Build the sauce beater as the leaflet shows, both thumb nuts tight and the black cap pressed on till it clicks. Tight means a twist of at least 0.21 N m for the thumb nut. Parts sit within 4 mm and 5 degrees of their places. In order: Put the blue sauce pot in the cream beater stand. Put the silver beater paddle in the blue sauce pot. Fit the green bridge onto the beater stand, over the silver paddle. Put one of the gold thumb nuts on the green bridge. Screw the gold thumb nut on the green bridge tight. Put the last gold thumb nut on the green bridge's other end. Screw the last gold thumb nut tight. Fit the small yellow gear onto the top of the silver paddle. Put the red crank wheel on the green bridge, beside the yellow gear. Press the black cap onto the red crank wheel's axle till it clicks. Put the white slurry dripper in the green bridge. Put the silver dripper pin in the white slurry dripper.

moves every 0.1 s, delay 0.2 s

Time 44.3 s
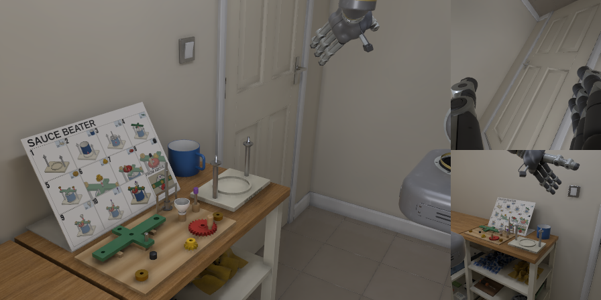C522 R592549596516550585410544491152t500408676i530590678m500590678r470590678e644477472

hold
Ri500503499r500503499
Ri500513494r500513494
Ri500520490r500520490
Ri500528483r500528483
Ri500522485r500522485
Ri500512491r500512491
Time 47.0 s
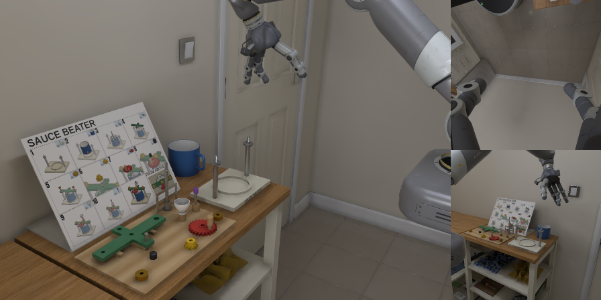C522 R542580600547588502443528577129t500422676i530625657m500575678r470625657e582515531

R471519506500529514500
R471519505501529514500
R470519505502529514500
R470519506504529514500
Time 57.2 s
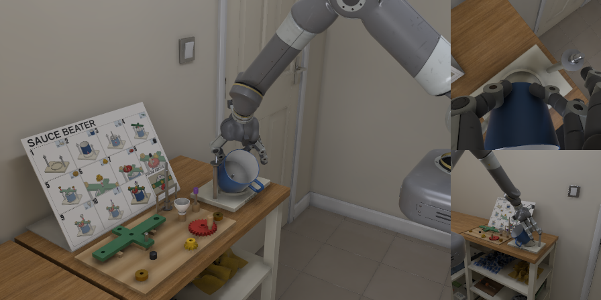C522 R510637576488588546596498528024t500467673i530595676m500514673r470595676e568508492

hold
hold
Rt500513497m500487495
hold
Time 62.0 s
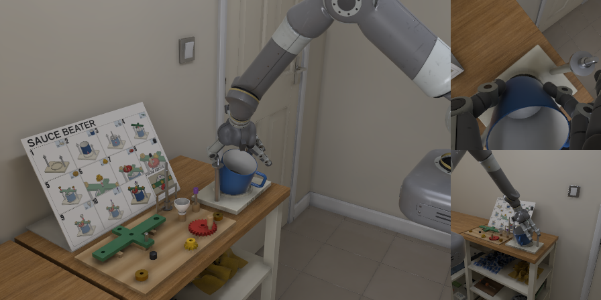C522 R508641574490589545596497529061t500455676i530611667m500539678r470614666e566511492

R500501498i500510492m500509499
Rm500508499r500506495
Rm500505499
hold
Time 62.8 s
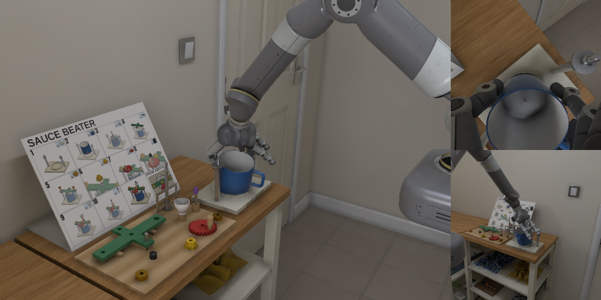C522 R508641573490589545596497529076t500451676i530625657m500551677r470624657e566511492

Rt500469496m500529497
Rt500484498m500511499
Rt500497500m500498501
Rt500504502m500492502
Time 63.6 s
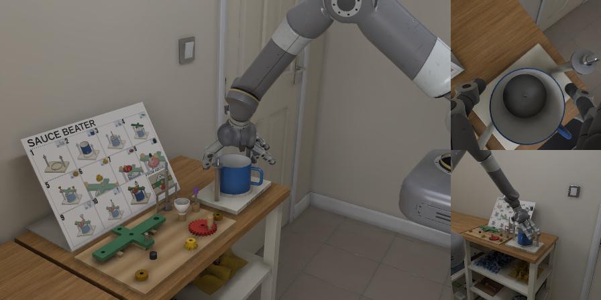C522 R508641573490589545596497529130t500423676i530625657m500575678r470625657e566511492

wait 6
R501500499
R502499498
R503498497501499501500
R503498497
R504498496501498501500
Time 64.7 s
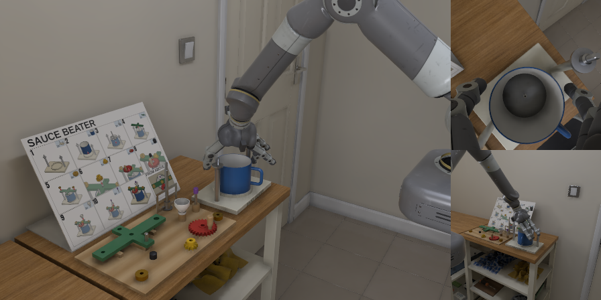C522 R509641573489589545596497529129t500423676i530625657m500575678r470625657e566510491

R505498495501498501500
R505497495501499501500
R504498496501499501500
R503499496
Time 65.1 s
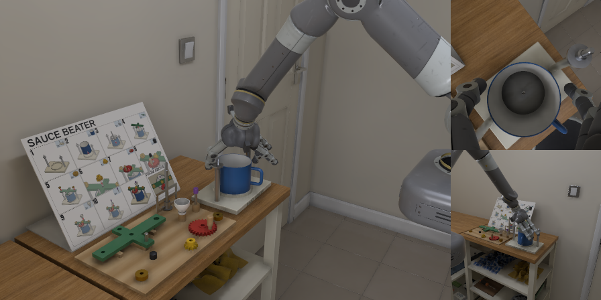C522 R511640571487588546595498531129t500423676i530625657m500575678r470625657e568508488

R503499497501499500500
R502498498
hold
hold
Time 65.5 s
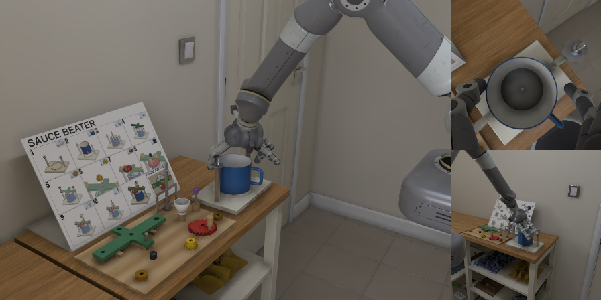C522 R512639569485587547594498533129t500423676i530625657m500575678r470625657e568507486

hold
R499501498t500503500m500496500
R498501496m500495500
R498501496501499501500t500503500m500495500
R499501498t500503500m500495500
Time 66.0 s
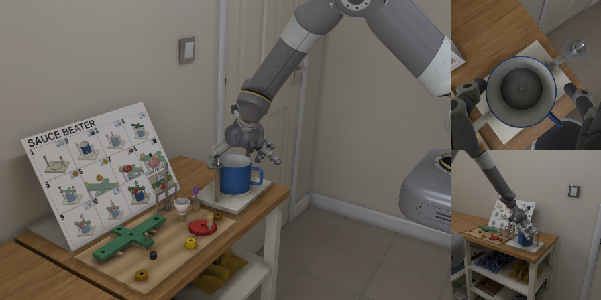C522 R512639569485587547594498533128t500423676i530625657m500574678r470625657e568507486

R500501499500500500500m500495500
Rt500503500m500495500
Rt500503500m500495500
Rt500503500m500495500
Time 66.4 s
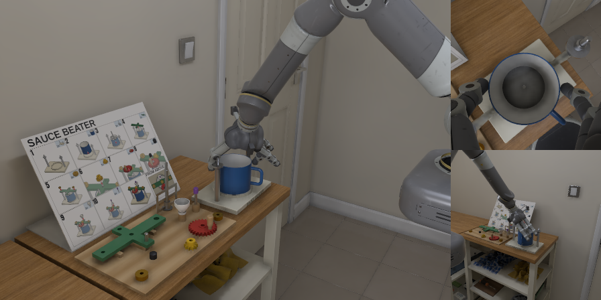C522 R511640568484586548594499533117t500427676i530625657m500567678r470625657e568508484

Rt500503500m500495500
Rt500504500m500495500
Rt500504500m500499500
Rt500504499
Rt500502500m500495500
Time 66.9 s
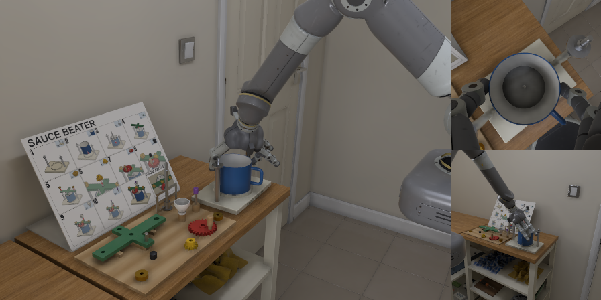C522 R511640568484586548594499533107t500432676i530625657m500562678r470625657e568508484

Rt500506500i500496503m500487500r500495504
Rt500510501i500493506m500479500r500493506
Rt500512501i500493506m500479500r500493506
R500499500t500515501i500492506m500479499r500492506
R500499500500502500500i500492506r500492506
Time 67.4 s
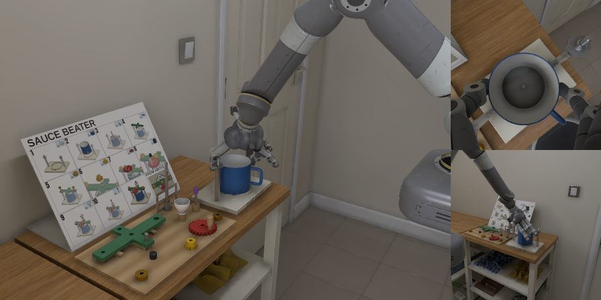C522 R511640568484586548594499533103t500432676i530619662m500559678r470619662e568508484

R500499500500504500500i500492506r500492506
R499498499500506500500i500492505r500492505
R499498499500508500500i500492505r500492505
R499499499500509500500i500493504r500492505
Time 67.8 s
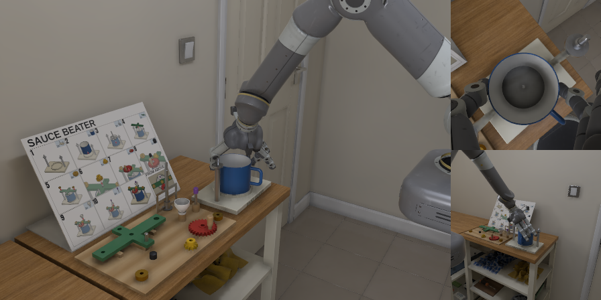C522 R511639568487587548596499528103t500433676i530610669m500559678r470610669e567509483

R499499499500508500500i500492504r500492505
R500500499500506500500
R500500500i500494503r500497501
R500500500500501500500i500494503r500499500
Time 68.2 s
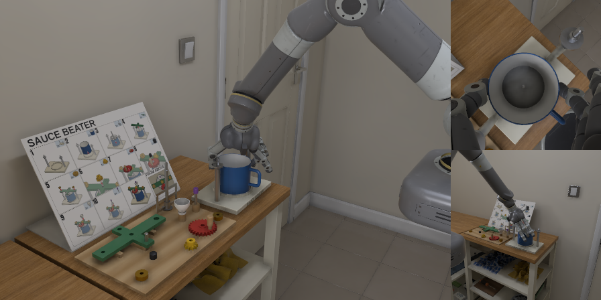C522 R511639567493587549599499516103t500433676i530600674m500559678r470600674e564511480

hold
Ri500497501m500479499r500497501
hold
Rt500511501m500484500r500498501
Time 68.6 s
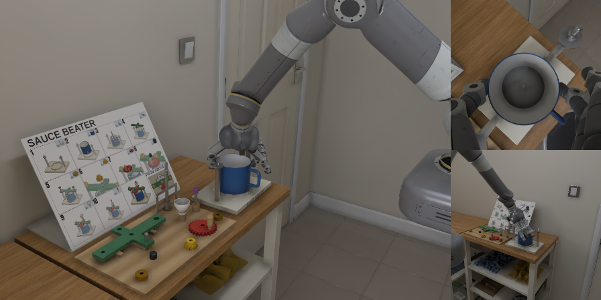C522 R511640567493587550599499515103t500433676i530595676m500559678r470598675e564511480

R501499500t500504500i500501500m500495500r500501500
R501498500t500499500m500501500r500503499
Rt500498500m500502500r500502499
Rt500497500m500503500
Rt500496500m500504500
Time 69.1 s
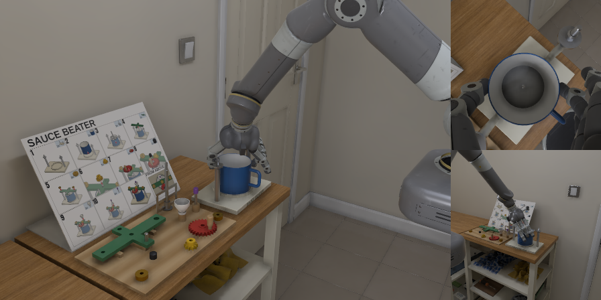C522 R511639567493587550599499515107t500431676i530595676m500561678r470598675e564511480

R500500500t500493500i500514492m500510500r500513493
R500499500i500517491r500516490
R500494498t500497500i500517490r500516489
R499488495t500501500i500515490r500512491
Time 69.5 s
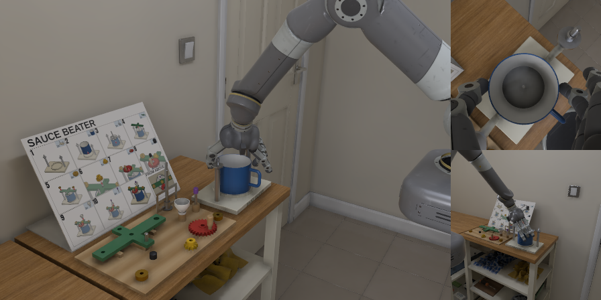C522 R511639567493587550599499515121t500426676i530606671m500569678r470608670e564511480

R497484493500497500500i500511491r500511491
R495482491499495499500t500498500i500511490m500496500r500509493
R490480489498492499500t500506500m500488500
R485479487497489499500t500511500r500502498
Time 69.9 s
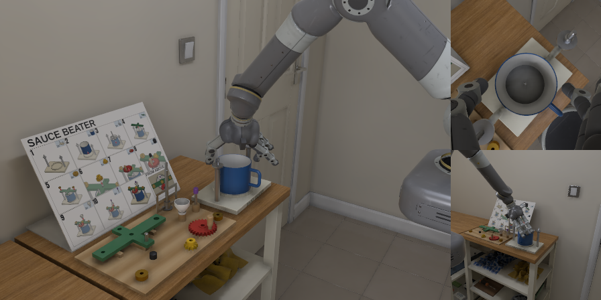C522 R510632564492587549598499519122t500425676i530620662m500571678r470623659e568507478

R481479485497487498500t500512500m500488500
R476480484497486498500t500509500m500488500e514488514
R472484483496485498500t500506500m500488500e510492515
R471486485496485498500t500506500m500488500e505497513
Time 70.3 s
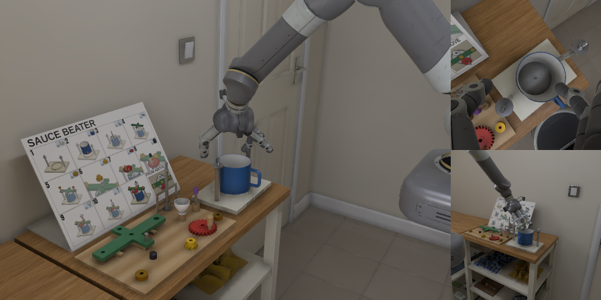C522 R501623557485589543592497538097t500435676i530619662m500556678r470624657e575500482

R470488484497486497500t500508500m500488500e502501512
R470490484497486497500t500509500m500488500e499503512
R469491484497485498500t500510500m500488500e496505511
R469492485497485498500t500509500m500488500
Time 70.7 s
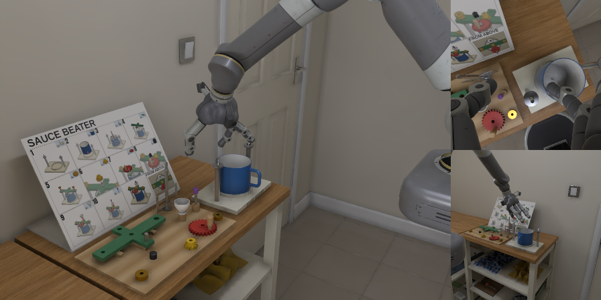C522 R488618549481592535581495558075t500443676i530619662m500541678r470624657e575500487

R469494485497486497500t500511500m500488500
R470496485498487497500t500511500m500495500
R473499486498488498500t500512500m500495500
R477501488498489499500t500512500
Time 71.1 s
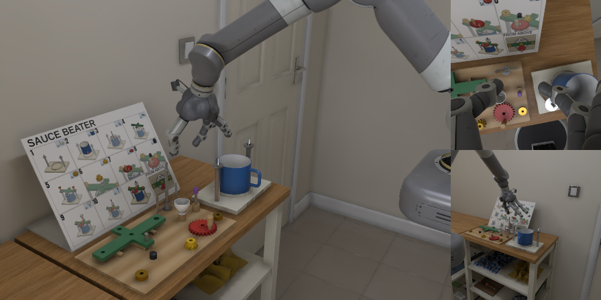C522 R474615542478594527566494575051t500454676i530619662m500528678r470624657e571505491

R482505491499492499500t500513500
R487509494499496499500t500502499m500498499
R492510496499498500500t500504498i500504496m500493498r500498502
R497507499t500505499i500506495m500499500r500501500
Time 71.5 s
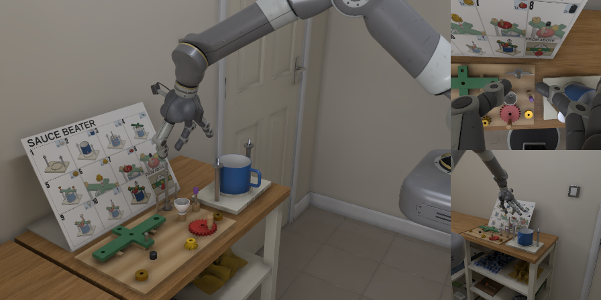C522 R466617537478595522556494582036t500466676i530619662m500526678r470624657e567510493

R500504500t500504499i500505495m500497499r500500501
R500502499t500507499i500502498m500492498r500495504
Rt500511498i500496503m500485495r500493506
R500501500t500501501i500505496m500505502r500501498
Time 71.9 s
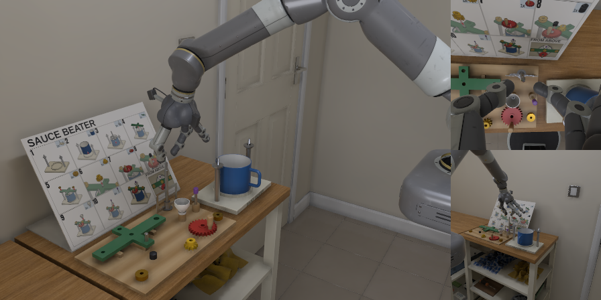C522 R465620536477595522556494583028t500470675i530620661m500521677r470623658e566511493

Rt500499501m500510503r500503497
Ri500510491
R500500500i500505496
R499506501i500503497r500505496
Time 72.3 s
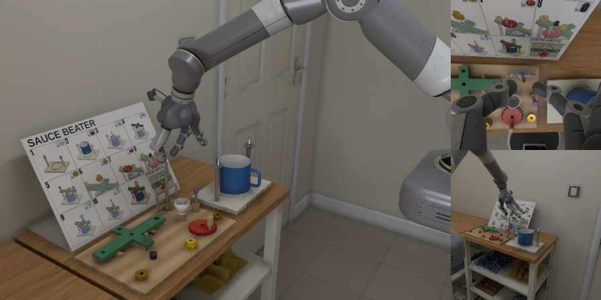C522 R465620536477595522556494583028t500473675i530622660m500524678r470616664e566511493

R498512502r500506495
R498516502i500501499
R498516502r500505496
R498512501r500505496
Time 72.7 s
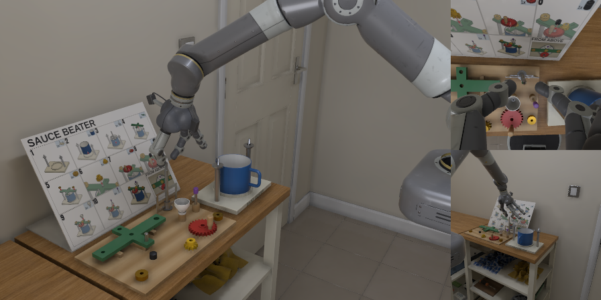C522 R464624537477595522556494583030t500472675i530625657m500525678r470618662e564514494

R498507501t500503500m500496500r500506495
R500505501t500504500m500495500
Rm500495500
R500501500t500504501m500495500
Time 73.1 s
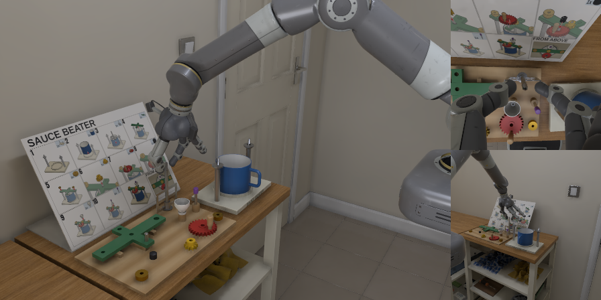C522 R464628537477595522556494583027t500473675i530625657m500524678r470623658e562516494

Rt500504501m500495500
Rt500504500m500495500
Rt500505500m500495500
Rt500506500m500495500
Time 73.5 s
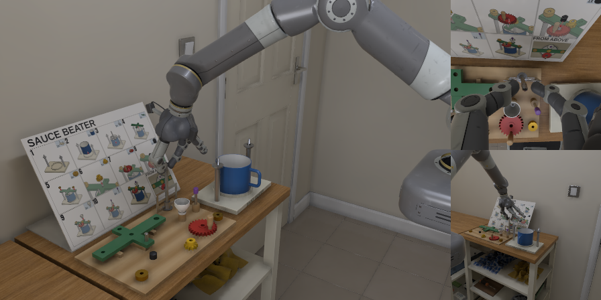C522 R464629537477595522556494583017t500478676i530625657m500518678r470625657e562516494

Rm500495500
Rt500505500m500495500
Rt500506500m500494500
Rt500506497i500498501m500492496r500499501
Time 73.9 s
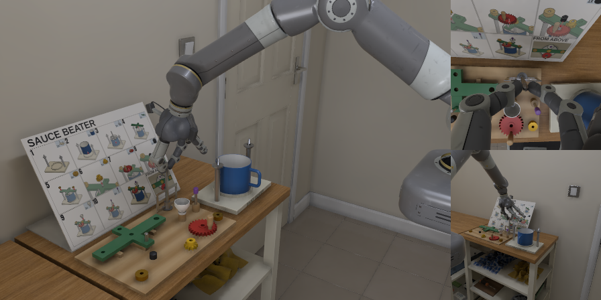C522 R464629537477595522556494583006t500483676i530625657m500512679r470625657e562516494

Rt500512494i500494505m500481490r500496504
Rt500518491i500493506m500472484r500492507
Rt500518491i500492506m500472485r500492507
Ri500492506m500472485r500492507
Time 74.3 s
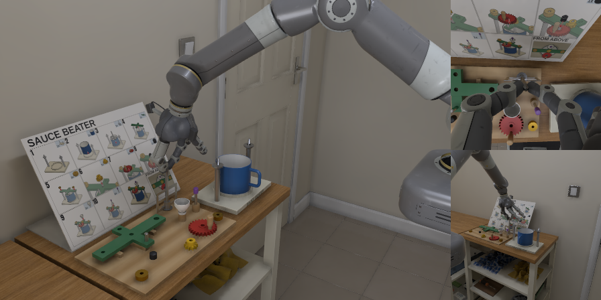C522 R464629537477595522556494583002t500485675i530620661m500511678r470621660e562516494

Ri500492506r500491507
R500498500i500492505
R500495500i500492505r500495503
R500492500i500492505
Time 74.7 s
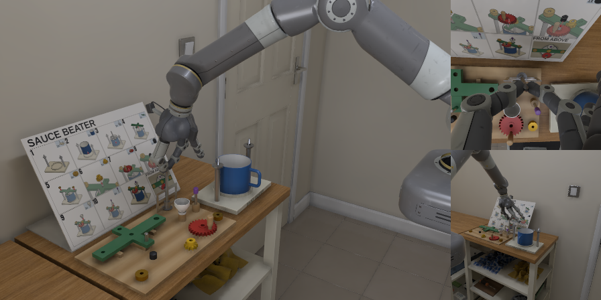C522 R464629537477595522556494583002t500486675i530611668m500511678r470611668e562516494

R501490500i500492505
R501488500i500492504
R500484500
R500480500i500495502r500505497
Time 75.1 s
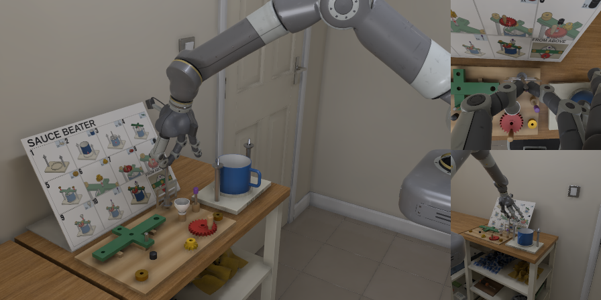C522 R464625537477595522556494583002t500486675i530601674m500511678r470603674e563514494

R502479501i500496502
R502483501
R501491501
hold
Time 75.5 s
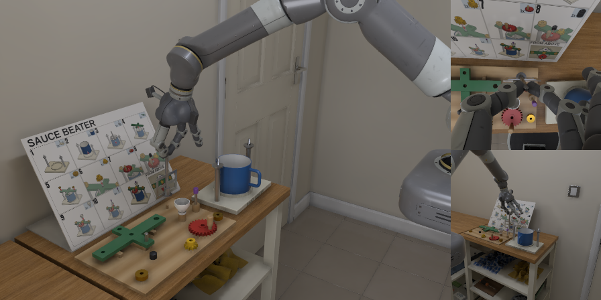C522 R464616538477595522556494583002t500486675i530595676m500511678r470607671e566511493

hold
hold
R503488502
R507477504500499500500
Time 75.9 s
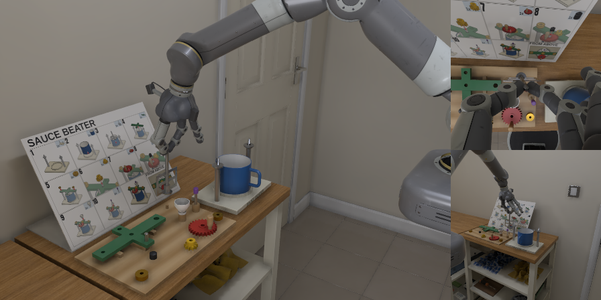C522 R464616538477595522556494583002t500486675i530594676m500511678r470607671e566511493

R514470508
R521469512
R529470518500499499500
R535474522
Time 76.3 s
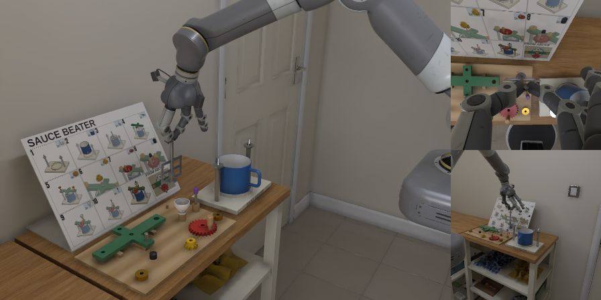C522 R470604541477595522555494583002t500486675i530594676m500511678r470607671e573504494

R539479524
R542485525500500499500
R543490525501499499500
R542493525
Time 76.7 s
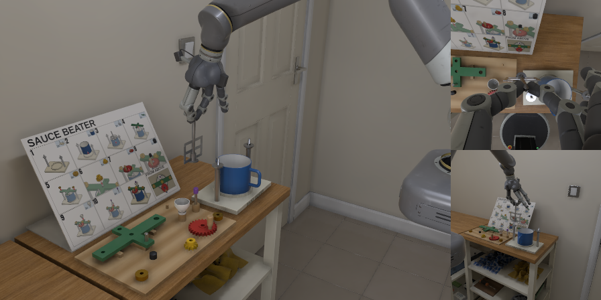C522 R484595551477595522554494584002t500486675i530594676m500511678r470607671e582496496

R541496525
R539500524
R532507519500499499500
R523513514e510497508
